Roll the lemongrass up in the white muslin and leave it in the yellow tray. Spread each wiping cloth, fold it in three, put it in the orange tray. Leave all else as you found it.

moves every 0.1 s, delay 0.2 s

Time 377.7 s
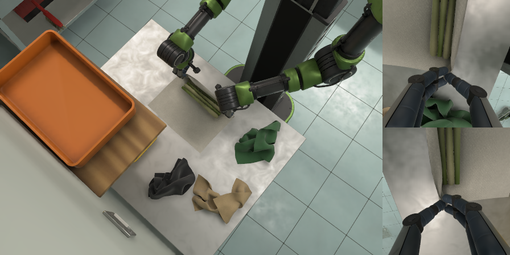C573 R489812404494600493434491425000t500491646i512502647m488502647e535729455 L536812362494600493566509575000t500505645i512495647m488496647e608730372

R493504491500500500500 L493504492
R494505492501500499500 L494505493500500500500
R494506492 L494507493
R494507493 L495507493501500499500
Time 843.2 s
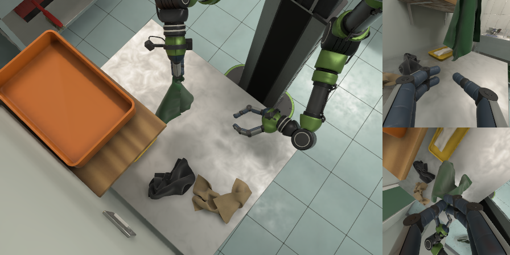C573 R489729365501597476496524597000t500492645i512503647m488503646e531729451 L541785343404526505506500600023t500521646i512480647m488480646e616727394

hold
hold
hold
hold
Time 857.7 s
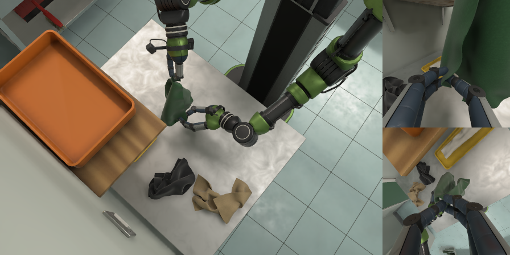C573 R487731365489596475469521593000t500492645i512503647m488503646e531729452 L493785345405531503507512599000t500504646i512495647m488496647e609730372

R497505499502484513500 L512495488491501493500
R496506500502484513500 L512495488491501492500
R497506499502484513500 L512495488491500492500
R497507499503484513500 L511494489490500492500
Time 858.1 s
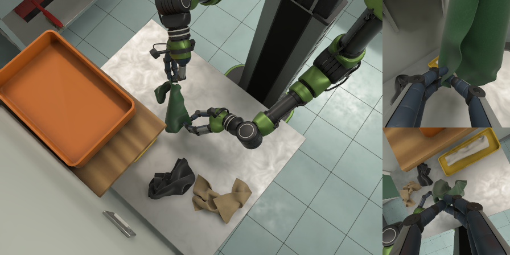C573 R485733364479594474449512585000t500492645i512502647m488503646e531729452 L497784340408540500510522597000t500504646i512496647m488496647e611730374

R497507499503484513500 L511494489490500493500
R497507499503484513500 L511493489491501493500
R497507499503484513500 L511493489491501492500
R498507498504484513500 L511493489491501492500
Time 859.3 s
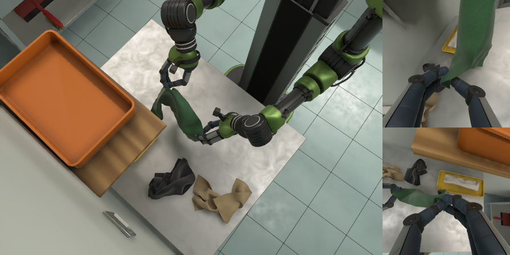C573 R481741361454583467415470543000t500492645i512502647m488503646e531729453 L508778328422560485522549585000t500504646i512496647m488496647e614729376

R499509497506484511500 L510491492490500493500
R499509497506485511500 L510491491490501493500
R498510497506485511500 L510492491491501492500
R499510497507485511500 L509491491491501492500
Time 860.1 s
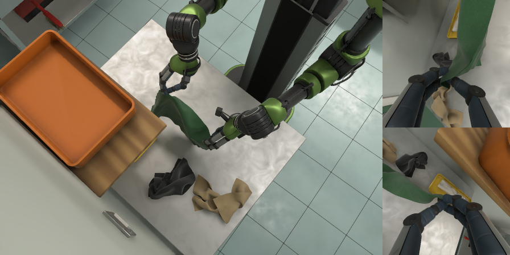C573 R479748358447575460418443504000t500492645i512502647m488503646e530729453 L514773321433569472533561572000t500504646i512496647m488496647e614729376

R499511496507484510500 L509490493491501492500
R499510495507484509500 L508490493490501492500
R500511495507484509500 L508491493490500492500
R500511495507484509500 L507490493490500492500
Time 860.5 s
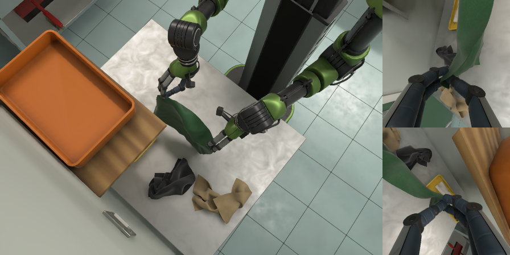C573 R478752356446572456426435484000t500492645i512502647m488503646e529729452 L517769318439571465539565565000t500504646i512496647m488496647e614729376

R500511495507484509500 L507490493491500493500
R500511494507484508500 L507490494491501493500
R500512494507484508500 L507490494491501492500
R500512494507483508500 L507489495491501492500
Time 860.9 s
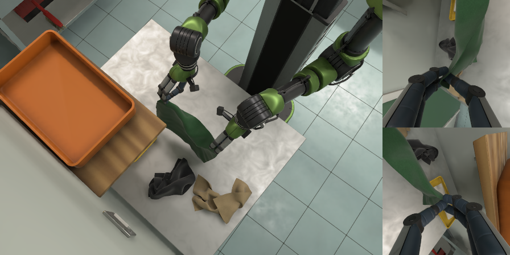C573 R478756354448570452438430465000t500492645i512502647m488503646e529729451 L520766315446572457545569557000t500504646i512496647m488496647e613730375

R500511494507484508500 L507490495491500492500i500520489
R501509495506487506500 L505491496492500494500
R501506497505490503500 L504493497494500496500
R501503498
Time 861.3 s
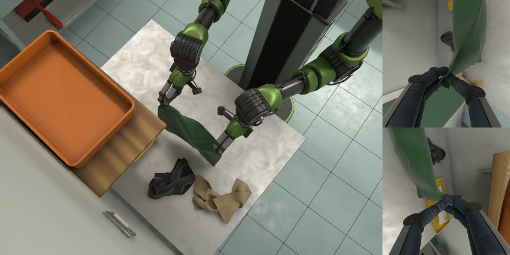C573 R478760352451570448453428448000t500493645i512502647m488503646e528730449 L522763313452572450552570549000t500503646i512496647m488496647e613730374

hold
hold
hold
hold
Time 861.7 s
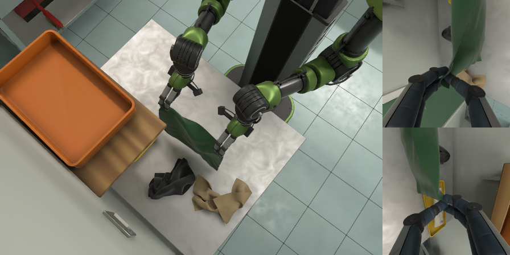C573 R478762351454571447458430443000t500493645i512502647m488503646e527730448 L523762312453571447554570546000t500503646i512496647m488496647e613730374

hold
hold
hold
hold
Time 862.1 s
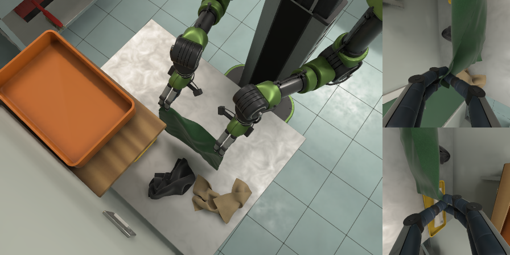C573 R478762351454571447458430443000t500493645i512502647m488503646e527730448 L523762312453571447554570546000t500503646i512496647m488496647e613730374

hold
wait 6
R500503502 L501502501
R500506502 L502506500501499500500
R500511504500501499500 L504511500
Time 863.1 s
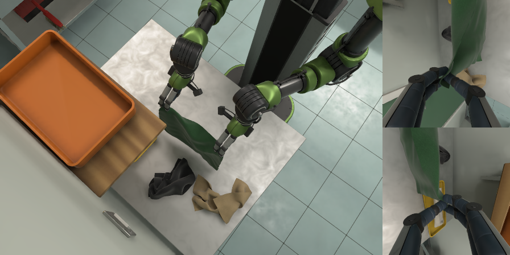C573 R478762351454571447458430443000t500493645i512502647m488503646e528730448 L523762312453571447554570546000t500503646i512496647m488496647e613730374

R501514505 L505514501502498501500
R502516505500501498500 L506516502502498501500
R503518506500501498500 L506518504502498501500
R507521509 L509521508502498500500
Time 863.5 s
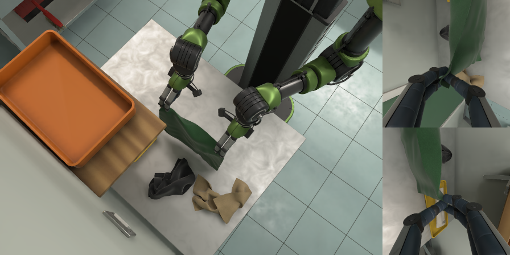C573 R478767352454572448456430443000t500493645i512502647m488503646e528730450 L524766312454571447553570549000t500503646i512496647m488496647e614730375

R510525513501501499500 L511525512502499500500
R514526517501500499500 L515526517
R517525520 L517526520501500499500
R519524522501500499500 L518524521
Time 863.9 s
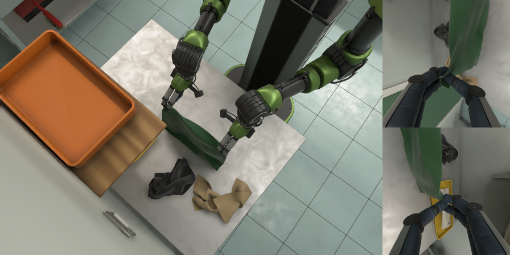C573 R480775355455573449455431443000t500493645i512502647m488503646e530729454 L527775315455573448552569551000t500503646i512496647m488496647e618729377

R519524522 L519524522501500499500
R519524522501500499500 L519524522
R519524522 L519523522501501499500
R519524522 L519523522
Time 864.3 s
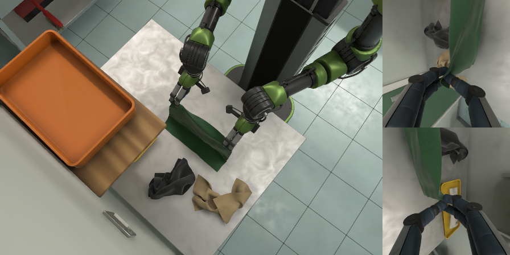C573 R487783363455574449454432442000t500493645i512502647m488503646e532728462 L533783322456574449552567552000t500503646i512496647m488496647e626728381

R519524522501500499500 L519524522501500499500
R519524522 L519525522
R518524522 L519524521501500500500
R518524522500499499500 L519524522
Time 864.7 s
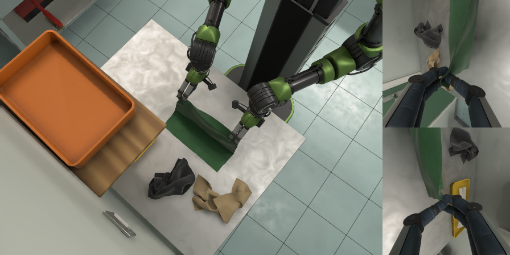C573 R493792370456575450453433442000t500493645i512502647m488503646e533726470 L540792330456575450553567552000t500503646i512496647m488496647e633726383

R518524522 L519524522501500500500
R519524522 L519524522
R518523521501500499500 L518523521501500499500
R515519518 L515519517
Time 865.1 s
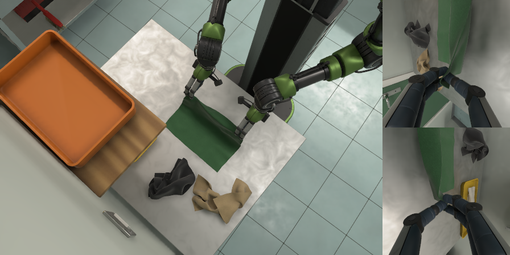C573 R500800377457575450453434442000t500493645i512502647m488503646e533724476 L546800337457575450553566553000t500503646i512496647m488496647e640724383

R511513513 L511514512
R506507508 L507508507
R503503504
R501501501
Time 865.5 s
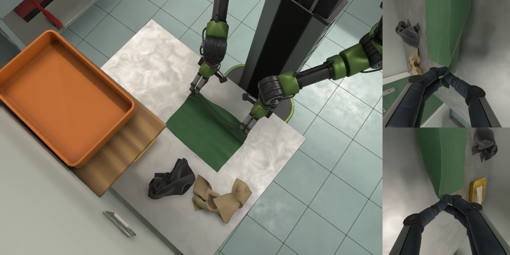C573 R504806382457576451453435441000t500493645i512502647m488503646e531723480 L551806342457576451554565553000t500503646i512496647m488496647e643723382

hold
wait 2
R503502503 L503502503
R506505507 L506505507
R510509512500501499500 L511509512501499500500
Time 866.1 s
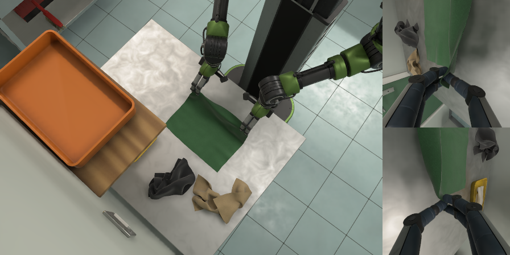C573 R504806383457576451452435441000t500493645i512502647m488503646e531723480 L551806342457576451554565553000t500503646i512496647m488496647e644723382

R513512516 L514512515502498501500
R514515518500502498500 L516514517502498501500
R514516518 L516515517502498501500
R512515515 L513515514502498501500
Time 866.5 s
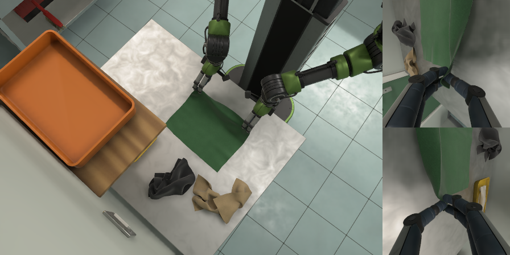C573 R508809387457576451451435442000t500493645i512502647m488503646e529722483 L555810346457576451553565555000t500503646i512496647m488496647e647721380

R509513512500501499500 L510514510
R507512508 L507512507
R506511507 L506511506
R505511505 L505511506
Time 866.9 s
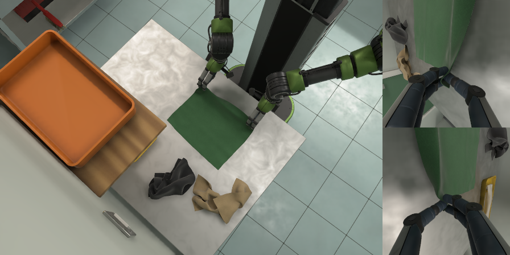C573 R512814392457576452450435443000t500493645i512502647m488503646e526721485 L559815351458576451551564557000t500503646i512496647m488496647e649721377

R504511505 L504511505
R503509503 L502509504
R501507502 L501507502
hold
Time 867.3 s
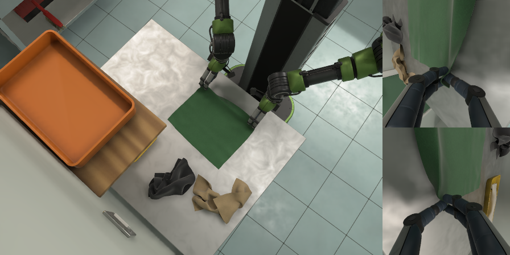C573 R513818393457577452449436443000t500493645i512502647m488503646e524721484 L561818352458576451551564557000t500503646i512496647m488496647e649721375

hold
hold
hold
hold
hold
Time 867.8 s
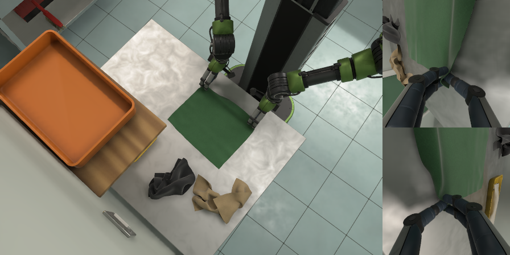C573 R514820394458577452449436443000t500493645i512502647m488503646e524721484 L561820353458577452551564557000t500503646i512496647m488496647e649721375

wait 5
R500500500502500498500 L501499501t500476485i500519490m500518490
R500500500505500496500 L501498501t500490493i500507495m500506495
R500500500509500493500 L502498501t500510499i500490499m500490499
R500501500511500491500 L501498501t500515500i500488499m500487500
R500501499513500489500 L502498501t500522501i500483500m500482501
R500501499513499488500 L501497502t500516501i500486501m500486501
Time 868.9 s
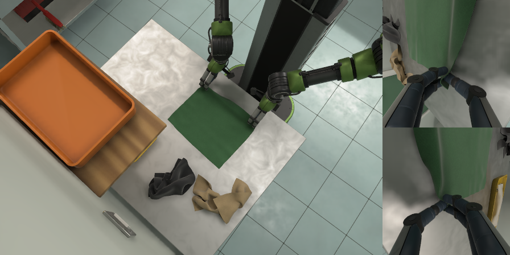C573 R514820394462582457446443439000t500493645i512502647m488503646e528722481 L561819353458577452551564557000t500507644i512492646m488492645e649721375

R500500499513500488500 L501497502t500507500i500492500m500493500
R499501499514500489500 L501498502i500497500
R499501499514500489500 L501498502
R499501499514500489500 L501498502
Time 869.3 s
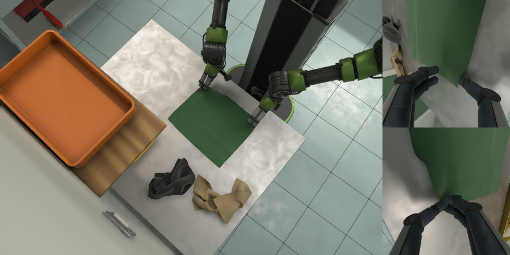C573 R514821394474592470439461431000t500493645i512502647m488503646e532725474 L562818354458577452551564557030t500525645i512477646m488477646e650720374

R499501500514500488500 L501497501
R500501500513500489500 L502497502
R500501500511500491500 L505496505
R500501500508500493500 L507496507
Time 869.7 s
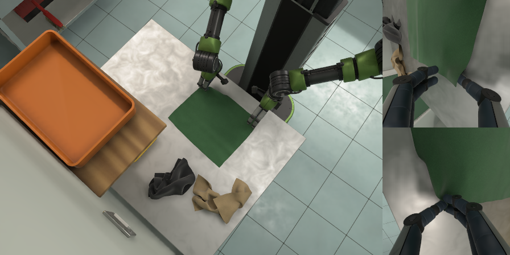C573 R514821394488598486435481426000t500493645i512502647m488503647e532728463 L562818354458577452551564557030t500524645i512477646m488477646e651720374

R500500500 L506496506
hold
hold
hold
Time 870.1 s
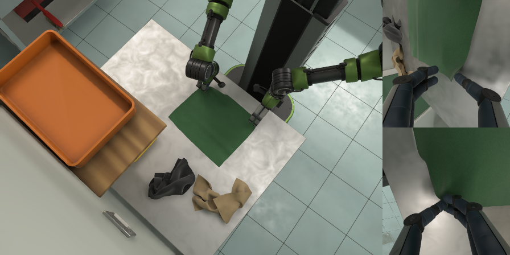C573 R514821394495600494434493425000t500493645i512502647m488503647e531729458 L564817356458577452551564557030t500524645i512477646m488477646e653719371

L500500501
hold
hold
R500501501
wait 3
R501500501t500520488i500483490m500485491 L500498501501500500500t500506500i500494500m500493500
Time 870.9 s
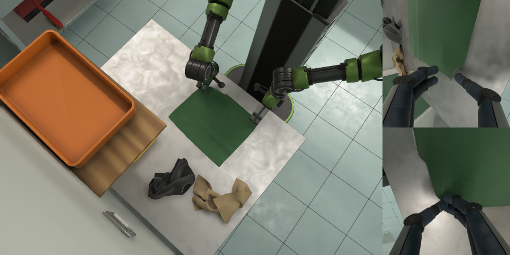C573 R514822394495600494434493425000t500493645i512502647m488503647e531729458 L564816356458577452551564557030t500524645i512477646m488477646e653719371

R502501502t500503496i500501497m500501497 L500496501501500499500
R502501503t500484500i500520500m500516499 L500494501502500498500
R502501504t500481501i500524500m500523500 L499492500503500497500
R503500504t500476502i500523500m500525501 L500491500504500497500
R503500504t500487501i500514500m500515501 L499490500504500497500
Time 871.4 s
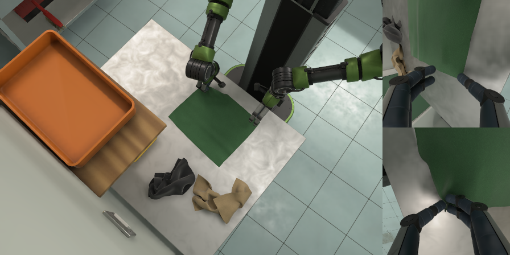C573 R515822395495600494434493425017t500482644i512516647m488515645e531729459 L564815356459579454552562559042t500530645i512471646m488471646e653719373

R503500504i500506500m500506501 L500491500505500496500
R503500503 L499491500505500495500
R503500503 L499494499506500494500
R502500503 L499496499507500493500
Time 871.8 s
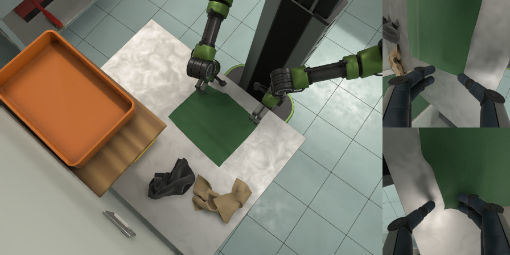C573 R516822396495600494434493425043t500470645i512529647m488530647e531728460 L564812356463583458555556562042t500530645i512471646m488470646e652719377

R502500504 L498498498507500493500
R503500504 L498499499508501493500
R503500504 L497500498508501493500
R503500503t500499501 L496500497508501493500
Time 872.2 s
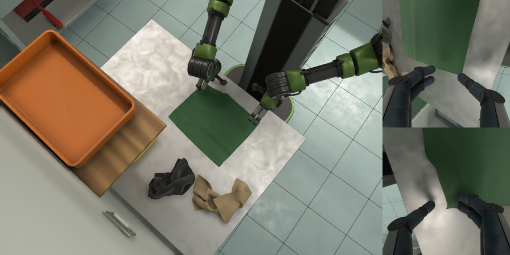C573 R517822397495600494434493425043t500470645i512529647m488530647e531728461 L563811356470589466559546566043t500530645i512471646m488470646e648721381

R501496502 L495500496507501493500
R500491500 L495501496507501493500
R498486497499501501500 L495501496507501493500
R496483493497502502500 L494501495508500493500
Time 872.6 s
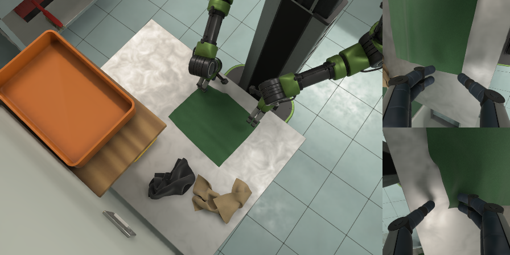C573 R517821398495600495434493425044t500469646i512529647m488530647e532728462 L562811355477594474563535569043t500530645i512471646m488470646e641724383

R494483490497502503500t500501499 L493502495508500493500
R492485487497502503500 L494502495507501493500
R492489488497502502500 L495502496506501494500
R494492490 L496501496504501495500
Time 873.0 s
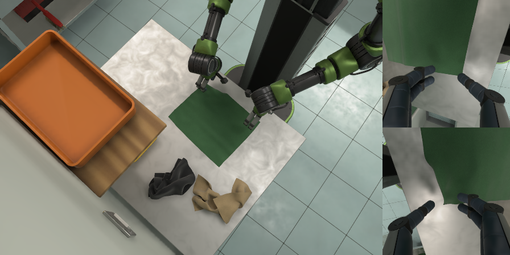C573 R515815395492599492433489427043t500470645i512529647m488530647e532728463 L560812353485597483566523571043t500530645i512471646m488470646e632726382

hold
R499497498499500501500 L499500500501500499500
R500499500 L500500501
hold
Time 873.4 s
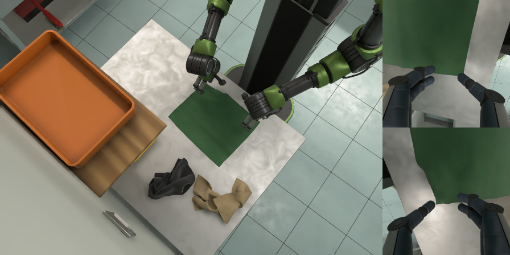C573 R513813392491599490432487428043t500470645i512529647m488530647e532728463 L559812352489599487568517571043t500530645i512471646m488470646e628727381

hold
R501502496501501499500t500501500i500499500m500499500 L496502497501500499500t500498500i500501500m500501500
R501505490 L490504494502501498500t500494499i500504500m500504500
R502508481502502498500 L481508490503502497500t500498500i500501500m500501500
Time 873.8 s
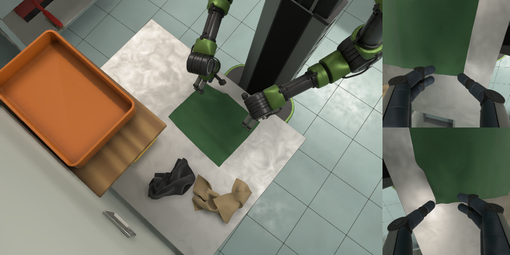C573 R513813392491599490432486428043t500470645i512529647m488529647e532728462 L559813352489599487568517572042t500530645i512471646m488470646e628727381

R502511477503503497500 L477511488504502496500t500501500
R501514479504503496500 L478515488505502495500
R500515486504502496500 L483516491506502495500
R500515493504502496500 L490516495505502496500
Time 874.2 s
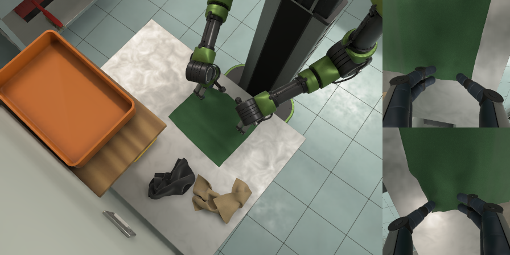C573 R514817385494600493430491430041t500471645i512528647m488529647e529729453 L552816349493599492570511571039t500529645i512473646m488472646e617729376

R501513498503501497500 L496514498504501496500
R501510501502500498500 L500511500503501497500i500499500
R501507501502500499500 L500507501
R501503501501500499500 L501504501
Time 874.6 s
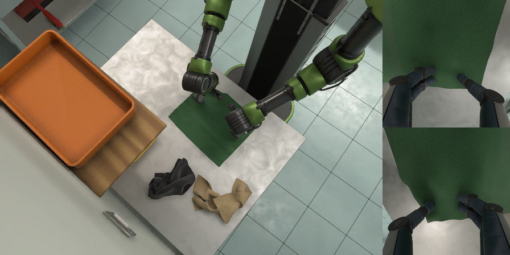C573 R514822383498600497428497430041t500471645i512528647m488529647e527730447 L549822347498600498571503570040t500529645i512472646m488472646e608730372

hold
R500502500t500499501
L500501500t500501501
Rt500498501
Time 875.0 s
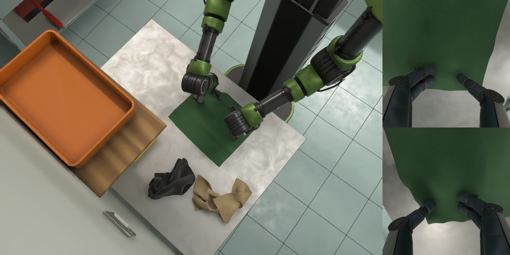C573 R514822383499600499428498430040t500471645i512528647m488529647e526730446 L549822347499600499572502570040t500529645i512472646m488472646e607730371

Lt500502501
R500502500t500504501i500495500m500494500 L500501500t500496500i500504500m500504500
R499502499 L499501499
R498502498t500505500i500495500m500494500 L498501498t500496500i500504500m500504500
Rt500505500i500495500m500494500 L498501498t500496500i500504500m500504500
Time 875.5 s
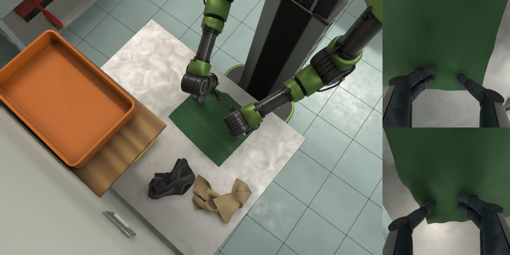C573 R514822383499600499428499430037t500472645i512526647m488526647e526730445 L549822347499600499572502570037t500528645i512473646m488473646e607730371

R497502498t500505500i500495500m500494500 L498501498t500496500i500504500m500504500
R497502498t500504500i500495500m500494500 L498501498t500496500i500504500m500504500
R497502498t500504500i500495500m500494500 L497501497t500496500i500504500m500504500
R498502498t500504500i500495500m500494500 L497501497i500504500m500504500
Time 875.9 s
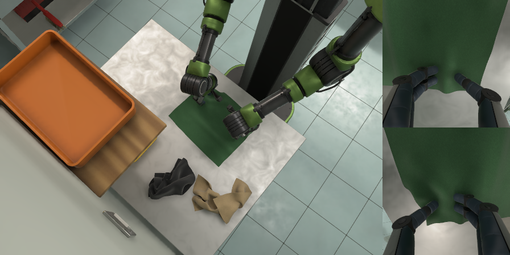C573 R513822382499600499428498430025t500478645i512520647m488519647e526730444 L549822347499600499572502570028t500523645i512478646m488478646e606730371

R498502498t500504501i500495500m500494500 Lt500497501i500504501m500504501
R498502498t500504501i500495500m500495500 L498501498t500497501i500504501m500504501
R497502498t500504501i500495500m500495500 L498501498t500497501i500504500m500505500
R497502498t500504500i500495500m500495500 L497501498t500496501i500506500m500506500
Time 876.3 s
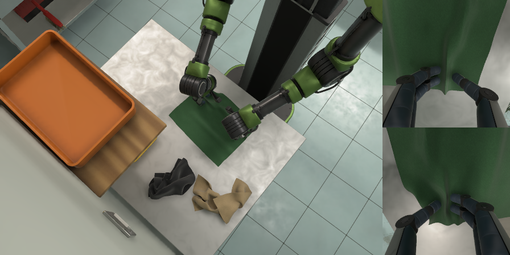C573 R512822381499600499428498430013t500483645i512515647m488513647e526730443 L548822346499600499572502570019t500519645i512482647m488483647e605730370

R497502498t500504500i500495500m500495500 L497501498t500496500i500506500m500506500
R497502498t500504500i500495500m500495500 L497502497t500495500i500505500m500505500
R497502498t500504501i500495500m500495500 L498502497t500495500i500506500m500506500
R497502498t500504500i500495500m500495500 L498501498t500496500i500505500m500505500
